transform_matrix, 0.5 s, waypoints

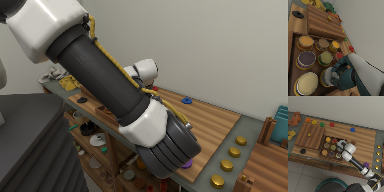R 389 -345 80, 0 0 -100, 100 7 0, 12, tips 15 33 124, 24 60 125, 6 58 125, -10 43 56, -22 42 51. Base. Camera -259 -351 456, 89 -1 -45, -3 -100 -3
matrix: -0.071 0.997 0.001 0.389 0.997 0.071 0.004 -0.345 0.004 0.001 -1.000 0.080; gripper: 0.012; thumb: 0.015 0.033 0.124; index: 0.024 0.060 0.125; middle: 0.006 0.058 0.125; ring: -0.010 0.043 0.056; little: -0.022 0.042 0.051
base: 0.000 0.000 0.000

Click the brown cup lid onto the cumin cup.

matrix: -0.097 0.995 0.001 0.389 0.995 0.097 0.004 -0.351 0.004 0.002 -1.000 0.092; gripper: 0.034; thumb: 0.014 0.022 0.124; index: 0.024 0.072 0.125; middle: 0.006 0.070 0.125; ring: -0.010 0.041 0.060; little: -0.022 0.041 0.054
